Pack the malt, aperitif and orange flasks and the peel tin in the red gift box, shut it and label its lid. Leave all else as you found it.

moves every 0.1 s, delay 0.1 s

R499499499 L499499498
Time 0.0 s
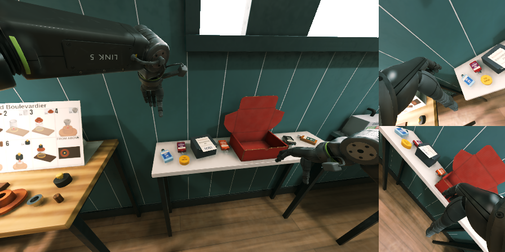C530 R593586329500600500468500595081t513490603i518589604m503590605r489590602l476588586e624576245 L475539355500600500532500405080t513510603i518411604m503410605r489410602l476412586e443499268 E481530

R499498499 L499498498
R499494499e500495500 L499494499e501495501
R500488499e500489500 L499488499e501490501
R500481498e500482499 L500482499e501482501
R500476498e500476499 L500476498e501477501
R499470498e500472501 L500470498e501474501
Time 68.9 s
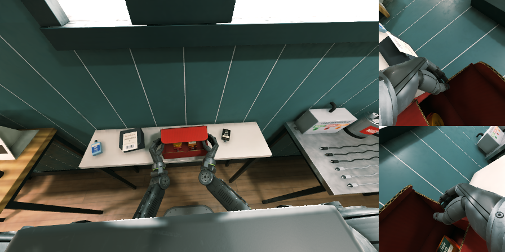C553 R525639340454488588589494546026t512519605i519559605m503557605r489557603l477558592e567624237 L467640336546482587589511455003t513470605i518455605m502453606r489455602l477452592e452624223 E496553

Ri499505501r500509500l500509500
Ri499497502r500505500 L500500499
Ri500496501
hold
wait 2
R500499499500499500500e494500494
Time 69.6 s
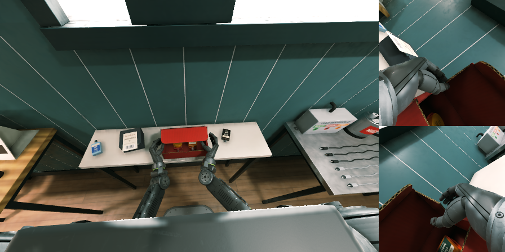C553 R525639340454488588589494545045t513510605i518568605m503568605r490569602l477570592e567624237 L467640336546482587589511455003t514470605i517455605m504454606r489456602l477452592e452624223 E496553

R500499499499499500500e482501484
Re470501477 Lt500487496i500502500m500510495
Re462500475
R500500499500500500500e459498477
R503501493e465496477
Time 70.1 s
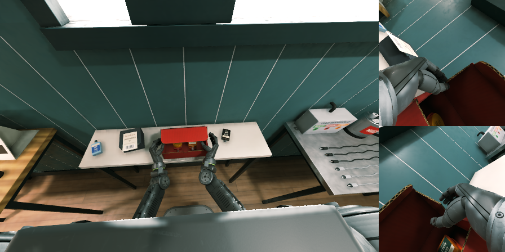C553 R525639340453488588588495546045t513510605i518568605m503568605r490569602l477570592e559624231 L467640336546482587589511455003t514470605i517455605m504454606r489456602l477452592e452624223 E496553

R510503482e483494474
R518500470499499497500e504492466
R524491463496495492500
R523480463493490484500
R516469471490486478500
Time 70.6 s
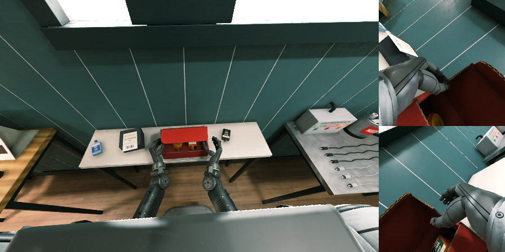C553 R529639333451492587587493548045t513510605i518568605m503568605r490569602l477570592e554621219 L467640336546482587589511455003t514470605i518455605m504454606r489456602l477452592e452624223 E496553

R508463480489483473500
R503459485489482471500 Lt499487496m499509496
R502458487488481469500e480487476
R501459487488481469500e487492486
R499464491487482469500e495500500
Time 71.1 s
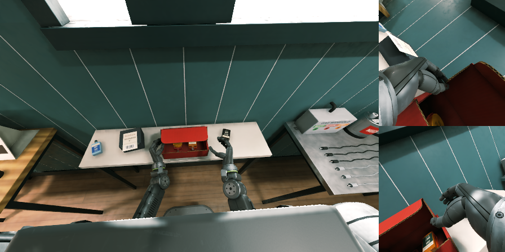C553 R533624323435530570564471572045t513510605i518568605m503568605r490569602l477570592e552613202 L467640336546482587589511455003t512470605i517455605m502454606r489456602l477452592e452624223 E496553

R492472499486482469500e499510518
R484479508486482469500e498519538
R476485516486482469500e496525555
R470489521487482469500e504527571
R467491523487482469500e520524586
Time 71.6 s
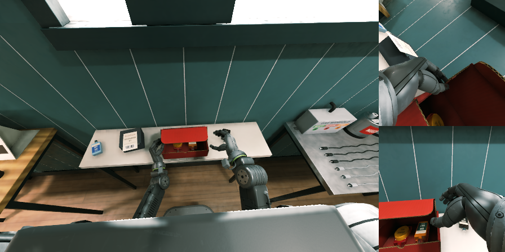C553 R528615323441566546532466589045t513510605i518568605m503568605r490569602l477570592e551618212 L467640336546482587589511455003t512470605i517455605m502454606r489456602l477452592e452624223 E496553

R471493521488484472500e530517587
R480495515491488479500e527508571
R486496510493492486500e527501555
R489497506495494490500e533495547
R478489506499491493500e566479571
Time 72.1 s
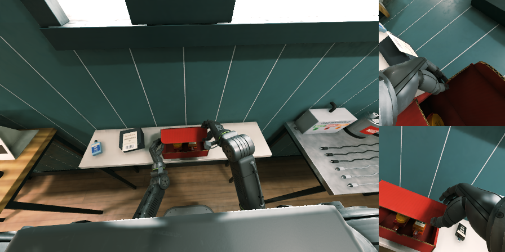C553 R518613330461589524502475597045t513510605i518568605m503568605r490569602l477570592e560625242 L467640336546482587589511455003t512470605i517455605m502454606r489456602l477452592e452624223 E496553

R482493505498492493500e606444599
R493500505496495492500e607422602 Lm502510495
R504507506493498491500e579417585
R500505508492497489500e544415577
R490500509492493486500e517415575
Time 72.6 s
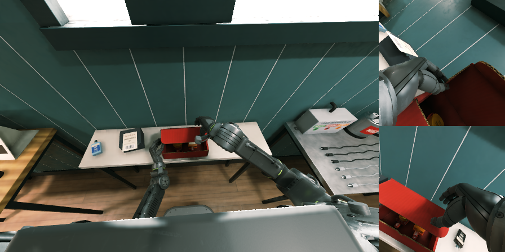C553 R513612332471594517490479597045t513510605i518568605m503568605r490569602l477570592e593605276 L467640336546483587589511455002t513470605i517455605m503454606r489456602l477452592e452624222 E496553

R485497512492491484500e498420569
R483496514491490482500e483427560
R481496513491489482500e473439549
R483500511493491484500e472454536
R488511507496494490500e480478519
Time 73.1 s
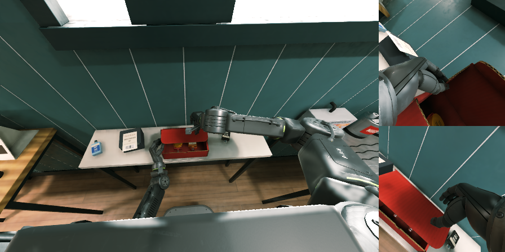C553 R508612337491600504476494597045t513510605i518568605m503568605r490569602l477570592e593574303 L467640336546483587589511455002t513470605i517455605m503454606r489456602l477452592e452624222 E496553

R494520503498497495500
R499524500
R500522499
R500518498
R500514498505500502500
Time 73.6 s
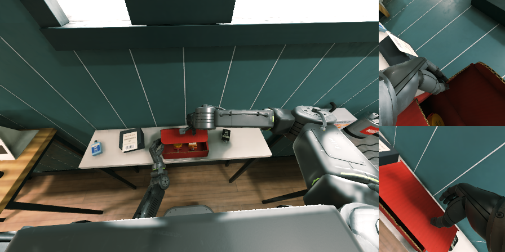C553 R506619339500600500470501596045t513510605i518568605m503568605r490569602l477570592e588571307 L467640336546483587589511455002t513470605i517455605m503454606r489456602l477452592e452624222 E496553

R500511496513500504500
R501510494522500507500
R501510492529500509500e512525482
R501509493531500510500t500501500e511527480
R500508493528500510500e508525481
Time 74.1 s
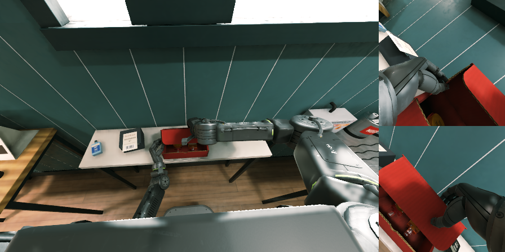C553 R506624339495598519471480594045t513510604i518568605m503568605r490569602l477570592e591578303 L467640336546483587589511455002t513470605i517455605m503454606r489456602l477452592e452624223 E496553

R500506495522500508500
R499504496514499505500
Ri500498500
hold
Ri500497500
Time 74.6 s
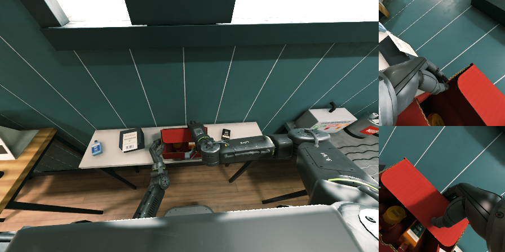C553 R505626338486588546474452584046t512510604i518570605m503568605r490569602l477570592e593585298 L467640336546483587589511455002t512470605i517455605m503454606r489456602l477452592e452624223 E496553

Ri500496500
Lt499490497m500508496r501502499
Lt500496499i500501500m500503499r500501500
Ri500495500 Lt500501500i500499500m500499500r500499500
Ll500498500
Rt501501500 Lt500501500i500498500m500498500r500498500l500497500
Lt500502500i500497500m500497500r500497500l500497500
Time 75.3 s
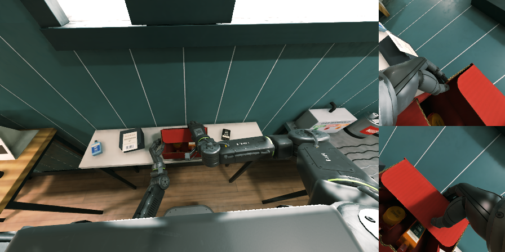C553 R505626338486588546474452584046t512510604i518569605m503568605r490569602l477570592e593585297 L467640336547482587588511455006t512472605i517454605m503453606r489455602l477451592e452624223 E496553

Lt501504500i500493500m500494500r500494500l500495500
Rt501502500i500495500 Lt501509499i500489500m500490500r500489500l500492500
Lt501506499r500490500l500493500
Rt501503500 Li500495500l500495500
hold
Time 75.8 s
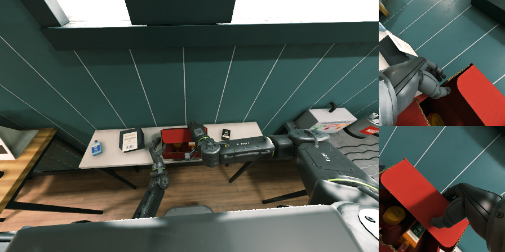C553 R505626338486587546474452583046t512509604i518568605m503568605r490569602l477570592e593585297 L467640336547482587588511454024t513479604i518443605m503443606r489443602l477442592e451624223 E496553

Ri500495500 Lt500499500
hold
Rt501504500 Lm500500499
L499500498
L496500486
L491500472500500501500
Rt501505501 L483500461499499506500
L476501458497497513500
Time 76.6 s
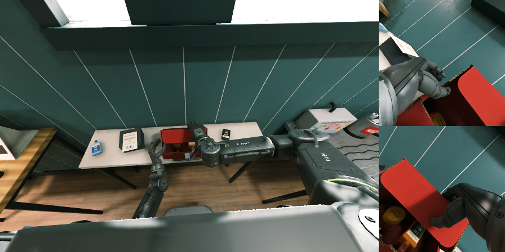C553 R505626338486587546474452583046t513509604i518568606m503568605r490569602l477570592e593585297 L466640332547483587588511454024t513479604i518442605m503442605r489442602l477440592e450623219 E496553

R500504496503500500500t501505500 L472502466495495521500
R500508493507500500500t501502500i500496500r500499500e500515490 L472503478493494527500
R500514489513500501500t500505499m500499500r500494500l500495500e499526482 L473504488493494530500
R501518486517500501500t500507499i500495499m501498500e499533474 L473504492492493530500
R501523484521500502500i500496499e497537468 L473504493492493530500
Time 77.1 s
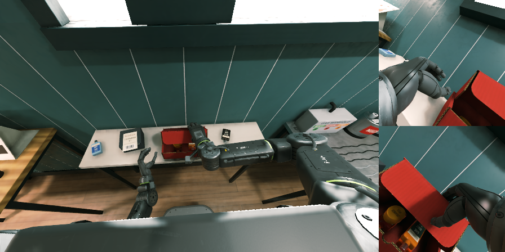C553 R506628336485583554474444579045t512510605i518568606m503568605r490565602l477567592e593591293 L455642320543506590583537458024t513479604i518442605m503442605r489442602l477440592e445618206 E496553

R501526484523500502500i500495499m500498500r500498500l500498500e495537465 L473504493492493530500
R501528485523500502500t501504500m500499500e493535465 L474504493493493531500
R500528486522500501500t501502500i500496500e491532467 L474504494492493531500
R500525489519500501500t501501500i500497500e490528470 L474505494492493531500
R500521492516500501500i500498500e490523474 L474505495492493531500
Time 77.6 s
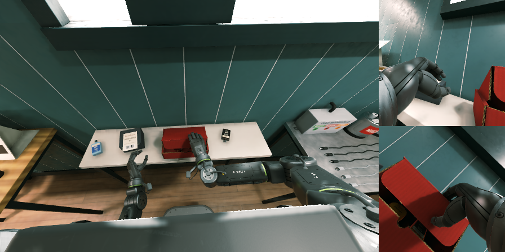C553 R506637332484565575476424560043t512511605i518568605m503567605r490563602l477564592e591603282 L444645318528529592567563460024t513479604i518442605m503442605r489442602l477440592e446617203 E496553

R500515495511500501500t501501500m500501500e493515482 L475505498492493531500
L476506503492493530500
Rt500501500 L477506508492493530500
R500501500i500498500 L478506511492493530500
Rt500501500 L481505511493494527500
